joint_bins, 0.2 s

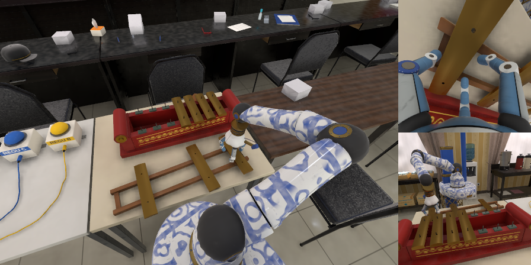R joints -76 -66 -108 115 -71 64 -77, 320 -315 38, 1 5 -100, 19 98 5, 69, tips 0 -56 147, 31 18 147, -31 18 147. Torso joints 492. Base. Camera 3 105 754, 53 -39 -75, -59 -81 0

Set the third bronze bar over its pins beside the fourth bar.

128 128 128 128 128 128 128 113 128 128 128 126 127 128 130 127 128 128 128 128 128
